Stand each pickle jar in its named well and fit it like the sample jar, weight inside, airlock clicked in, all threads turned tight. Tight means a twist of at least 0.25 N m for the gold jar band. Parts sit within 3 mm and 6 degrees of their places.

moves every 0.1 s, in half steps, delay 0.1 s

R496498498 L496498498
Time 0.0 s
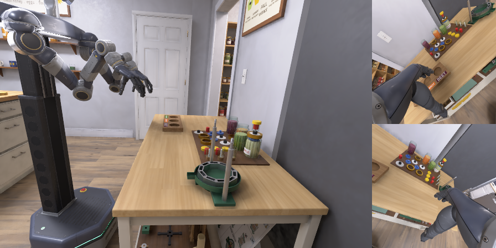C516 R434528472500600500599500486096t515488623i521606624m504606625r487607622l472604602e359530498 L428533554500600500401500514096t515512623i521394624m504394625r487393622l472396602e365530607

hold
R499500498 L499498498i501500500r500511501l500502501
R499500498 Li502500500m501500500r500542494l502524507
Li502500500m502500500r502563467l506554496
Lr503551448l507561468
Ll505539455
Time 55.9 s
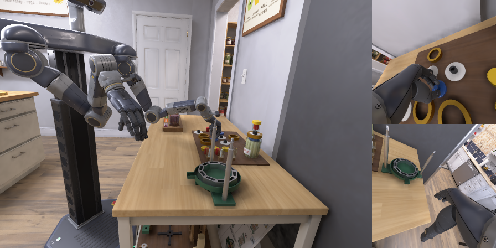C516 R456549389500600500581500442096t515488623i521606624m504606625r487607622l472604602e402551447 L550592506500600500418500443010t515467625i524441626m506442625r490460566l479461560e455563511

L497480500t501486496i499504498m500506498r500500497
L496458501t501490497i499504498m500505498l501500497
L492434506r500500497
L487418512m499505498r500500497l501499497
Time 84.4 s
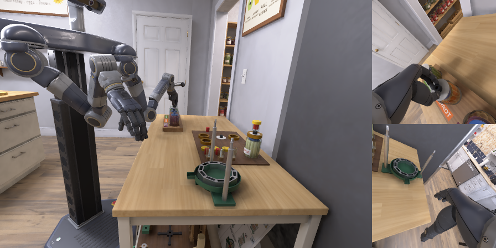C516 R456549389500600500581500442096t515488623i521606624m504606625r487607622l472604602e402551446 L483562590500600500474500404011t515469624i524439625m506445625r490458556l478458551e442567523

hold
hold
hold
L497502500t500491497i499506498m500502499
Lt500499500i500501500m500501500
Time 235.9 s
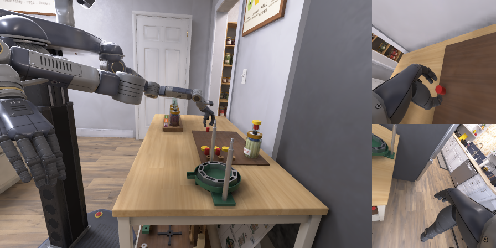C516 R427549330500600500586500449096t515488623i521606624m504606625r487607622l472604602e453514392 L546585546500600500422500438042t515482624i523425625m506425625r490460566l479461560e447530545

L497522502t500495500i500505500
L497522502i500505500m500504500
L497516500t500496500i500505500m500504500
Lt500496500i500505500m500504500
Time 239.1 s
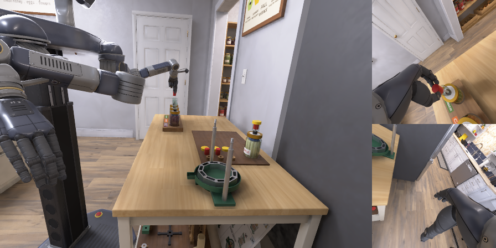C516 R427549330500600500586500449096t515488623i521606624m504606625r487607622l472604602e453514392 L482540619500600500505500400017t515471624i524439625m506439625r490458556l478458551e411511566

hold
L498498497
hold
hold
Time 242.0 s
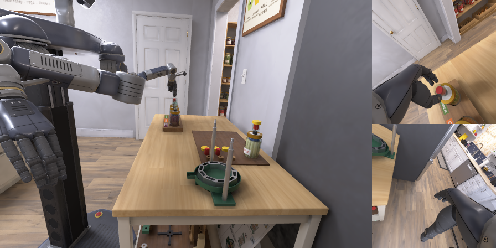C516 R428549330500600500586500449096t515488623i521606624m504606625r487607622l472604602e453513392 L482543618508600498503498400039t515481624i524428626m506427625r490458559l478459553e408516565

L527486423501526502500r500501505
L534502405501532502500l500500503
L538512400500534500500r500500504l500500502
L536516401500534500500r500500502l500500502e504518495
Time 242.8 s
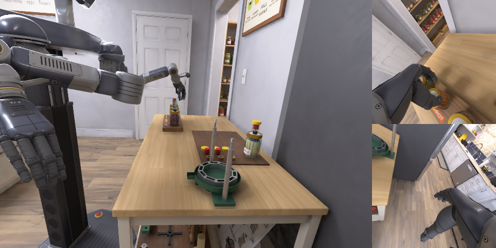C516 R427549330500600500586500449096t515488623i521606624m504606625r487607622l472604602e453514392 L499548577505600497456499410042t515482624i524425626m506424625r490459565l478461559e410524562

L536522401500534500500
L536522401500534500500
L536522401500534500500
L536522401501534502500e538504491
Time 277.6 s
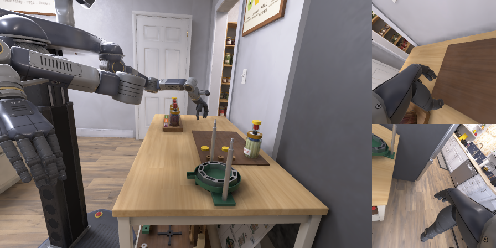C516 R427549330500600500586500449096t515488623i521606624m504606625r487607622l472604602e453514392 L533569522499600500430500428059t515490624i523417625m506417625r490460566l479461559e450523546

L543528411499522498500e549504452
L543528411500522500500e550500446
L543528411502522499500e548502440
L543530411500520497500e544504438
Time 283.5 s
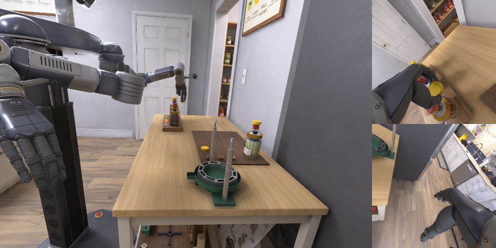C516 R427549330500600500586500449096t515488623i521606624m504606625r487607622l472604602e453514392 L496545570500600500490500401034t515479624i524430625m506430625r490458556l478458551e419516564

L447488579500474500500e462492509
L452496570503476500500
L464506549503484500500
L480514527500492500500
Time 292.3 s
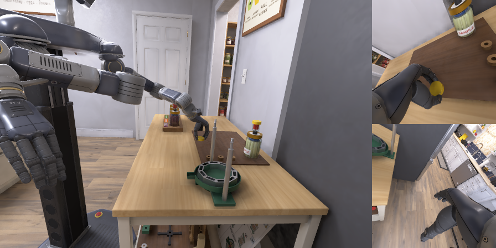C516 R427549330500600500586500449096t515488623i521606624m504606625r487607622l472604602e453513392 L524582484501600500415501447034t515479624i524430626m506430625r490460560l479461554e455529537

L458448578501478502500e463486547
L458446578501478502500e462484546
L458446578500478503500i498511497m500510497r500499498l500499499e459482543
L458448578498478501500e459482538
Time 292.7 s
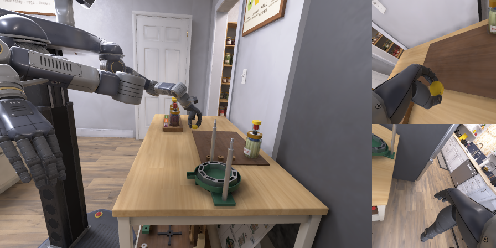C516 R427549330500600500586500449096t515488623i521606624m504606625r487607622l472604602e453513392 L515571501501600500426501433034t515479624i524430626m506430625r490459558l479460552e446525548

L460448577500478500500e456482538
L460448577501478502500r499499499l500499499e458482534
L458448578501478502500e457480532
L458450578501478502500e454478532
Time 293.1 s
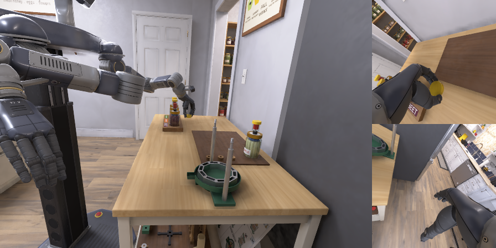C516 R427549330500600500586500449096t515488623i521606624m504606625r487607622l472604602e453514392 L506559519500600500438500422034t515479624i524430625m506430625r490458556l478458551e435521556

L460448577500478500500e452462533
L458450578500478500500e447432536
L457452579501478502500e445426533
L456456582500478500500e444452522
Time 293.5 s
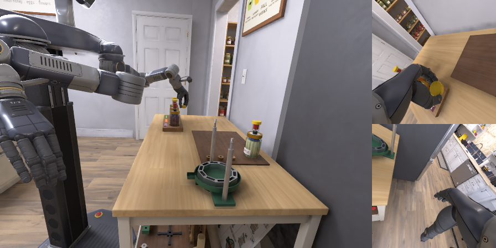C516 R427549330500600500586500449096t515488623i521606624m504606625r487607622l472604602e453513392 L497548537500600500452500412034t515479624i524430625m506430625r489458556l478458551e423509564

L456462582500476500500
L458480578500478500500
L464496569500480500500
L475512543501488502500
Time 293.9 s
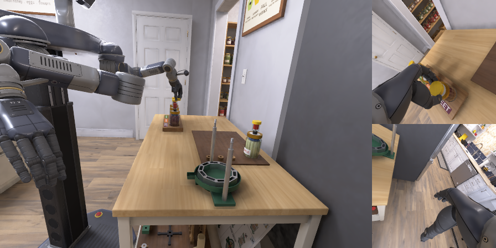C516 R427549330500600500586500449096t515488623i521606624m504606625r487607622l472604602e453514392 L488542555500600499468499405034t515479624i524430625m506430625r489458556l478458551e410508566

L489522518503494500500
L495516504
hold
hold
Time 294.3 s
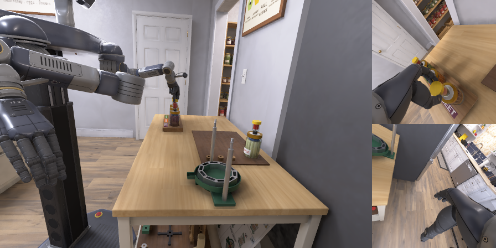C516 R428549330500600500586500449096t515488623i521606624m504606625r487607622l472604602e453514392 L486546559500600500472500404034t515479624i524430625m506430625r489458556l478458551e408509566

hold
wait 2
L498498497
hold
hold
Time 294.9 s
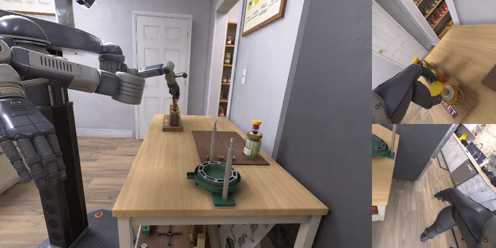C516 R427549330500600500586500449096t515488623i521606624m504606625r487607622l472604602e453514392 L486546559500600500472500404034t515479624i524430625m506430625r489458556l478458551e408509566

hold
L497502500
L499506498e500496500
L500508500
L498508501
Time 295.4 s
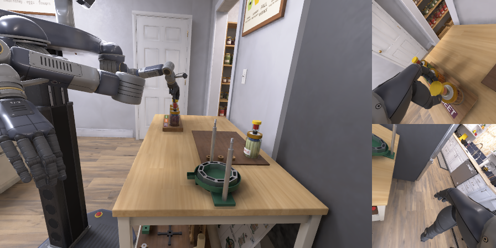C516 R427549330500600500586500449096t515488623i521606624m504606625r487607622l472604602e453513392 L486547559500600500472500404034t515479624i524430625m506430625r489458556l478458551e408509566

L497510500
L498510497
L498510497
L497508500
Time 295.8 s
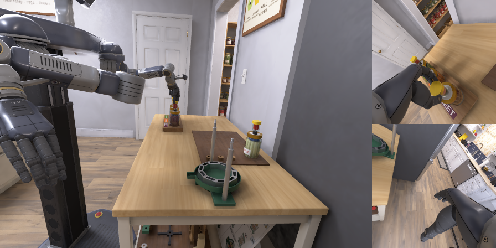C516 R427549330500600500586500449096t515488623i521606624m504606625r487607622l472604602e453513392 L486549559500600500472500404034t515479624i524430625m506430625r489458556l478458551e408511566

L497506500
hold
hold
L497498500
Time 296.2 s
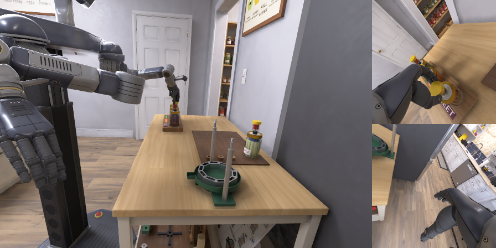C516 R427549330500600500586500449096t515488623i521606624m504606625r487607622l472604602e453513392 L486550559500600501472501404034t515479624i524430625m506430625r489458556l478458551e407511566

hold
hold
hold
hold
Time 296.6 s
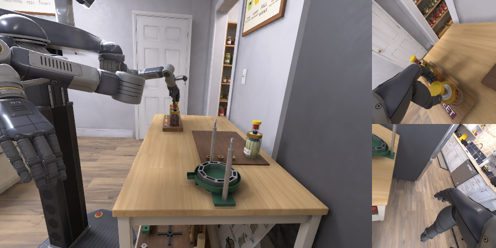C516 R427549330500600500586500449096t515488623i521606624m504606625r487607622l472604602e453513392 L486550559500600500472500404034t515479624i524430625m506430625r489458556l478458551e407511566

hold
Lt501488498i499506499m500505499
L499498498t500499500i500501500m500501500
L499496498t500501500i500499500m500499500
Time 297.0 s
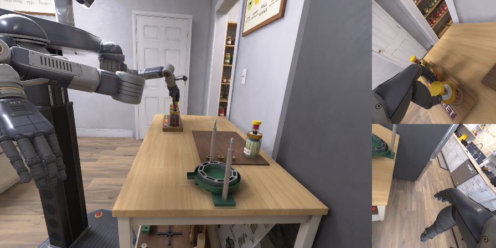C516 R427549330500600500586500449096t515488623i521606624m504606625r487607622l472604602e453513392 L486550559500600500472500404036t515480625i524429625m506430626r489458556l478458551e408511566

Lt500502500i500497500m500497500
L496494498t500503500i500496500m500496500
L496488498t500506500i500493500m500492500r500501502l500501501
L498476497t500513500i500486500m500485500r500501504l501502503
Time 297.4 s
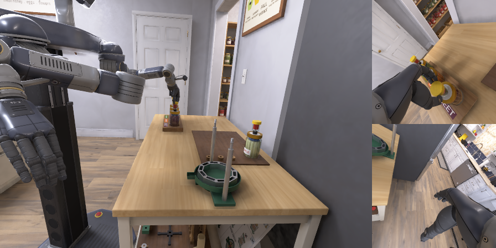C516 R427549330500600500586500449096t515488623i521606624m504606625r487607622l472604602e453513392 L486549559500600500472500404044t515484625i524425626m506425626r490458556l478458551e408511566

L501466492500502500500t500510500l501502506
L509462471500510500500r500501506l501501503
L518460450500518500500l500500502
L526462431500522500500r500500503l500500502e544458500
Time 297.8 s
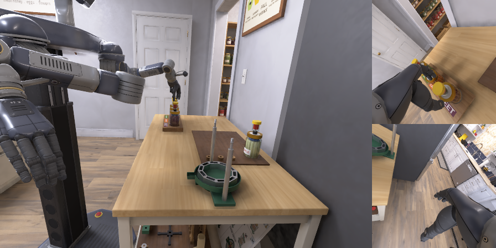C516 R427549330500600500586500449096t515488623i521606624m504606625r487607622l472604602e453513392 L488541553500600500465500406066t515494625i524413626m507412626r490459563l478460556e412507566

L529466421500524500500r500500502e544426500
L529470419500526500500r500500502e545428494
L529474419497528500500l501500502e548442487
L527480425497524500500r500500502e545450484
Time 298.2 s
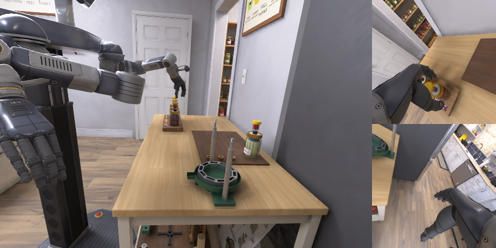C516 R427549330500600500586500449096t515488623i521606624m504606625r487607622l472604602e453514392 L495535536500600500447500415067t515494625i524413626m507412626r490459565l478460558e423493565

L522482436500520500500e544470485
L517486453500516500500l500501501e537486485
L509490468500510500500e524498492
L502496486499506498500e511500494
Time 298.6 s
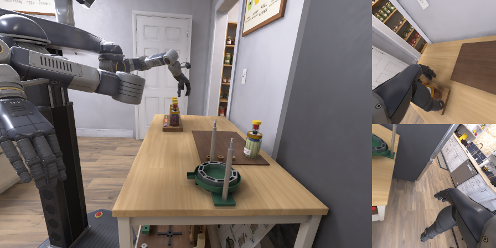C516 R428549330500600500586500449096t515488623i521606624m504606625r487607622l472604602e453513392 L500532525500600500438500422067t515494625i524413626m507412626r490459566l478461560e430488562

L499498496499502498500e503498498
Le502500499
hold
hold
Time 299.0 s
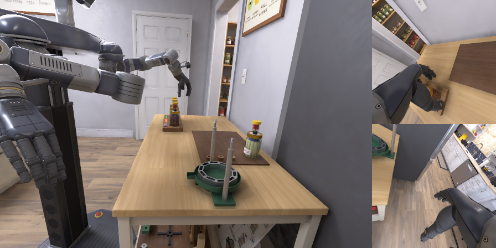C516 R427549330500600500586500449096t515488623i521606624m504606625r487607622l472604602e453514392 L500532524500600500437500422067t515494625i524413626m507412626r490459566l478461560e430488562

hold
hold
hold
hold
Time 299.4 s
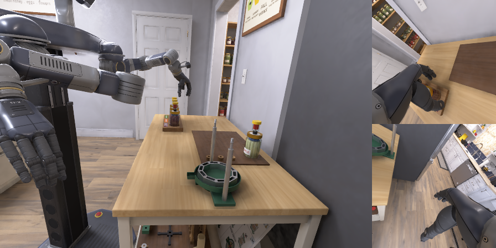C516 R427549330500600500586500449096t515488623i521606624m504606625r487607622l472604602e453514392 L500532524500600500437500422067t515494625i524413626m507412626r490459566l478461560e430488562

hold
hold
hold
hold
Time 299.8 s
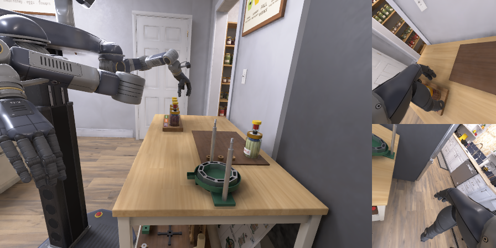C516 R427549330500600500586500449096t515488623i521606624m504606625r487607622l472604602e453514392 L500532524500600500437500422067t515494625i524413626m507412626r490459566l478461560e430488562

done
